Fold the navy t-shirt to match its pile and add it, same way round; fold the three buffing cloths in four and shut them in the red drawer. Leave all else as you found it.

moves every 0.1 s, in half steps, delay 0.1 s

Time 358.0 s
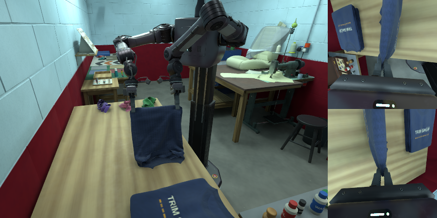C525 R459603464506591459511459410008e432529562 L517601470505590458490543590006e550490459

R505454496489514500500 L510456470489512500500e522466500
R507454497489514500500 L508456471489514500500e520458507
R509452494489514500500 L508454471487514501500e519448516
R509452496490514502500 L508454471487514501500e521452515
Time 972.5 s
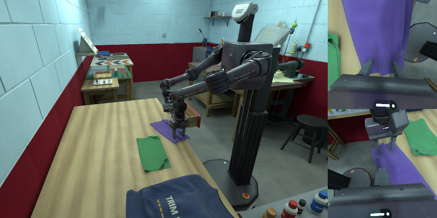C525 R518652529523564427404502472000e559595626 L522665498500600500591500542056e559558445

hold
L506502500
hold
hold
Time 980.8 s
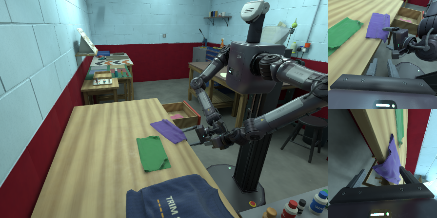C525 R534669501413544522458410510099e561598563 L558648459456562565583500556029e637548392

R460500511
R469500510
R481500506500500500495
R490496503
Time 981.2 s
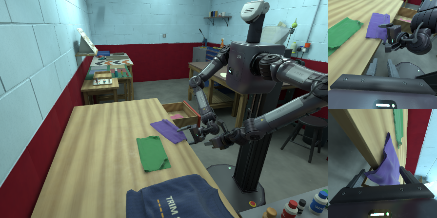C525 R526669503413544522457410510099e558596565 L558648459456562565583500556029e637548392

R499490502500500500486
R504488501
R506492502500500500485
R511492500
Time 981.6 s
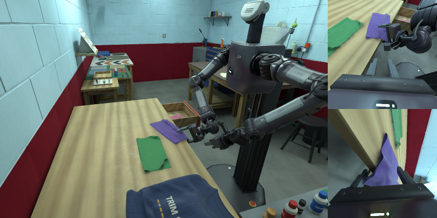C525 R525668502413544522457410510078e558595565 L558648459456562565583500556029e637548392

R513492498500500500488
R516492497
R518492498499500502487
R520492497
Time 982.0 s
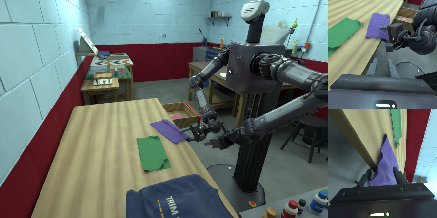C525 R528667502413544522457410510056e558596565 L558648459456562565583500556029e637548392

R521484495497500501485
R524482494
R522470493499502504485
R522472491
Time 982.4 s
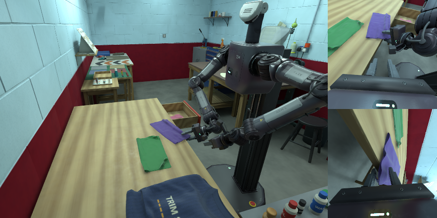C525 R531666501413544522457410510029e558597565 L558648459456562565583500556029e637548392

R513492498
R504498499 L497500501
R504500501
R504498501
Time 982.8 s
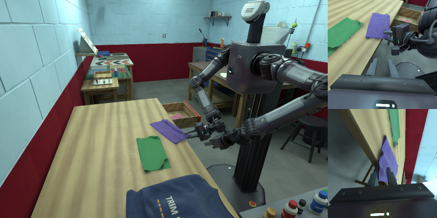C525 R534664500413544522458410510024e559596564 L559648459456562565583500556029e637548392

hold
hold
hold
hold
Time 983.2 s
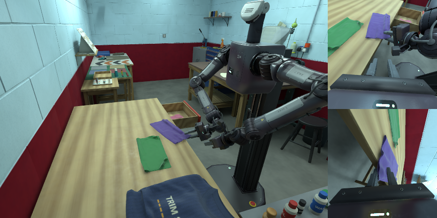C525 R534664500413543522458410510024e559596564 L559648459456562565583500556029e637548392

hold
hold
R501500504
hold
R501498503
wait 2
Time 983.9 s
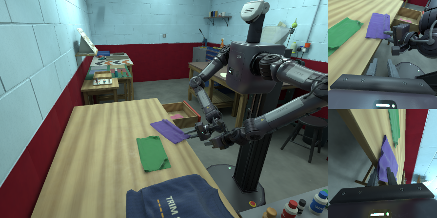C525 R534664501413543522458410510024e559596564 L559648459456562565583500556029e637548392

R501498503498500499476
hold
R502500501500500500500
R502500501
hold
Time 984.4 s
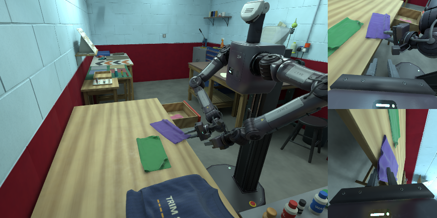C525 R534664501413544522457410511023e559596565 L559648459456562565583500556029e637548392

hold
R501498503
hold
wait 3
R501492503 L501500503
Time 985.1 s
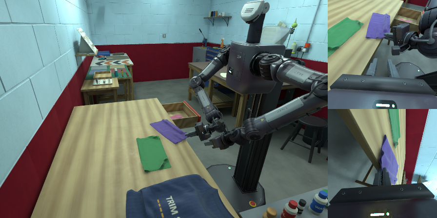C525 R534664500413544522457410511003e559596565 L559648459456562565583500556029e637548392

R501486503e501488498 Le487496500
R501482503e501480496 Le479490499
R502478501e501476496 Le475486497
R502472501e501474498 L504502501e473486499
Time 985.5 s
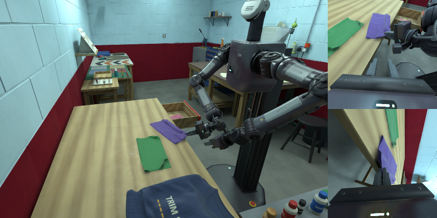C525 R534661501413544522457410511003e559594565 L558648459456562565583500556029e635547392

R502466501e501468498 Le470484500
R501464503e501464498 Le468482501
R501462503e501462498 Le466482500
R501458503e501462498 Le465482502
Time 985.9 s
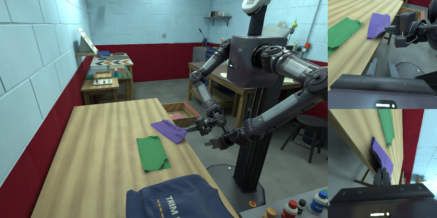C525 R534653500413544522457410511003e559587565 L558648459456562565583500556029e629543392

R501456503e500462500 Le467484503
R501458503e500462500 Le469486504
R501458503e501462498 Le470486506
R504458501e501460498 Le470486506
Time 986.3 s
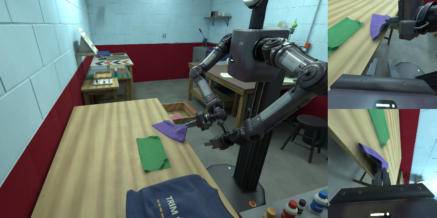C525 R534644500413544522457410511003e558579565 L558648459456562565583500556029e622539392

R504460501e501462498 Le471486509
R501464503e503464497 Le473488509
R501468503e503464497 Le475488510
R501472503e501468496 L501496503e479492510
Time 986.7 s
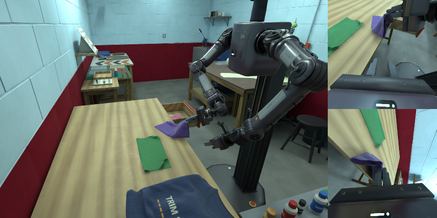C525 R534636501413544522457410511003e558570565 L558648459456562565583500556029e616536394

R501478503e501476498 Le487494506
R502482501e501484498 Le492496505
R502488501e501490498
Re501496498
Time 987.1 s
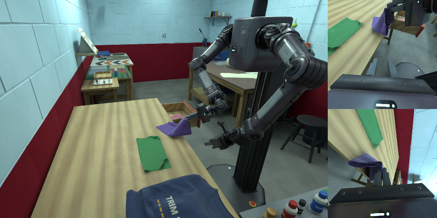C525 R534631500413544522457410511003e559564565 L558648459456562565583500556029e613534396

hold
hold
R498490506500498494500
R494482511498494487500
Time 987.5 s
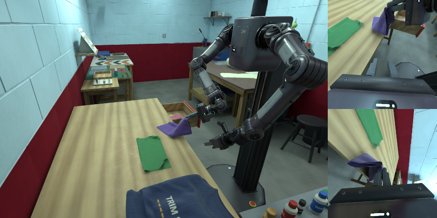C525 R534631500413544522457410511003e559564564 L558648459456562565583500556029e613534396

R486472514496492477500
R481464517494490470500
R480460518495488468500
R482458519495488466500
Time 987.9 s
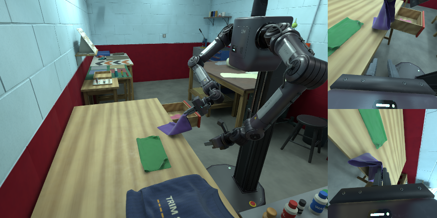C525 R530625503422561514440421510003e556563577 L558648459456562565583500556029e613534396

R483456517493488466500
R483458517494488470500
R484466513496492477500
R490478511497496484500
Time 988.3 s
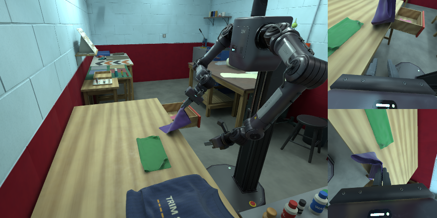C525 R526616507439579505421438506003e567572593 L558648459456562565583500556029e613534396

R495490507
R499496504
R499498504500500500500
hold
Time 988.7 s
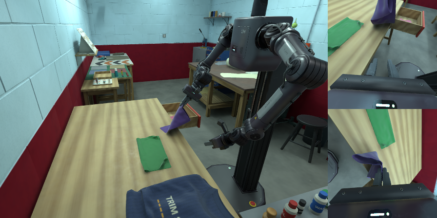C525 R525614507442582504419442506003e574576593 L558648459456562565583500556029e613534396

hold
hold
hold
R504498501
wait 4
L504494506502498501500
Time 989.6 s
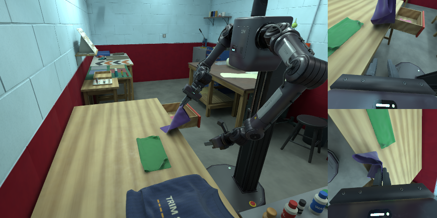C525 R525614507443582504418443506003e574576593 L558648459456562565583500556029e613534396

L507488511503494503500
L508480520504486506500
L511474529506480507504
L510466538508476507500
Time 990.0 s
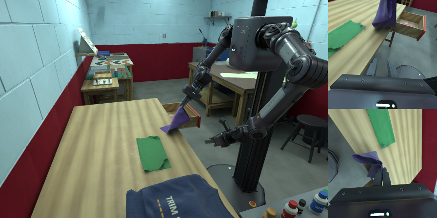C525 R525614507443582504418443506003e574576593 L559645462449559563578501562029e615534395

L508462543509472510508
L503464546509470512500
L495466547509468512500
L490468545509468512500
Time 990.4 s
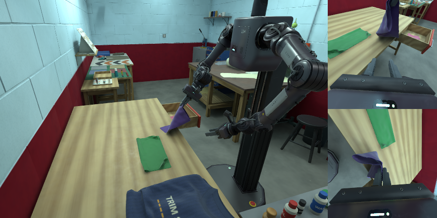C525 R525614507443582504418443506003e574576593 L560638471433550554563501578037e618537396

L486472544509470512500
L482476544507470511500
L477478547504468512500
L474478548504468512500
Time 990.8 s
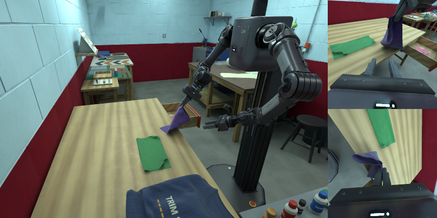C525 R525614507443582504418443506003e574576593 L556632480418542539543501590037e616548401

L472480547504468512500
L472484541504472512500
L477490534503478510500e511556553
L483494524502484507500e518540538
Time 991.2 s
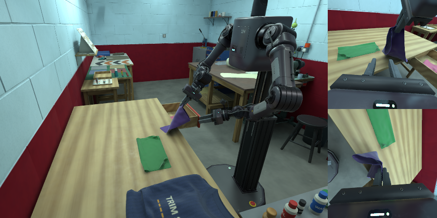C525 R525614508443582504418443506003e574576593 L550628489408533521522500598037e614564413

L491496514501490503500e513524524
Le505510510
hold
hold
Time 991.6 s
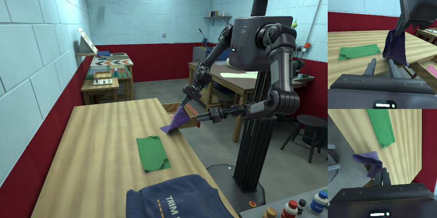C525 R525614507443582504418443506003e574576593 L548628492406531515515500599037e617570419

L500498506499500502500
L496498511500502506500e508508507
L490500516501502509500e510512512
L485502518502504511500e506514517
L480502518502504513500e506516519
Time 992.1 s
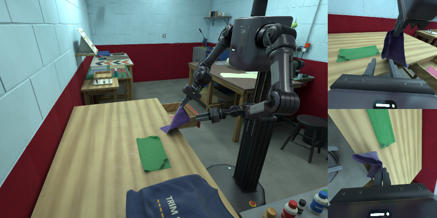C525 R525614507443582504418443506003e574576593 L546628493405528516516500599037e618572420

L477504517502504513500e510516521
L474504514501502509500
L472504511500500506500
L469504508501500504500
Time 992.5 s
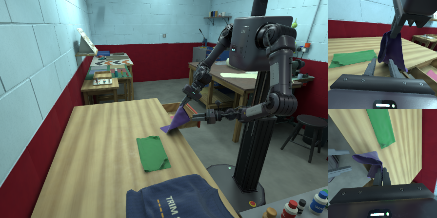C525 R525614507443582504418443506003e574576593 L541629497404519518519500598037e620575425

L469506508501500504500
L475504504501500503500
L486502503
L495500502
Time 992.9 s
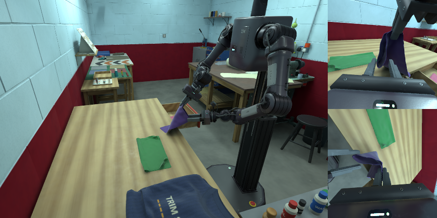C525 R525614507443582504418443506003e574576593 L534630498403516518519500598037e617577428

hold
L502498501499500502500
hold
hold
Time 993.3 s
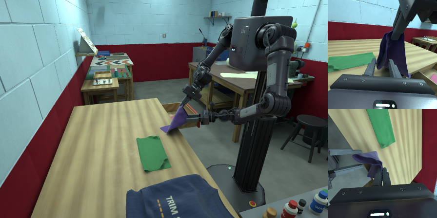C525 R525614507443582504418443506003e574576593 L533630498403515518519500598037e617577428

L503500499500500500484
L503498499500500500463
L503498499
hold
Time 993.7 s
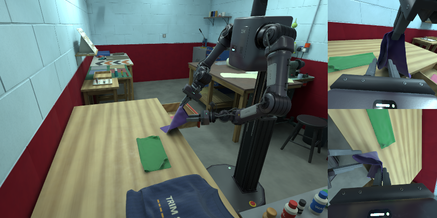C525 R525614507443582504418443506003e574576593 L533630498403515518519500598024e617577428

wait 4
R502498501
hold
hold
hold
Re505506491
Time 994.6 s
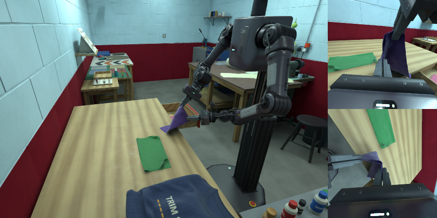C525 R525614507443582504418443506003e574576593 L533630498403515518519500598003e617577428

hold
Re508508484
Re508510477
Re508508477
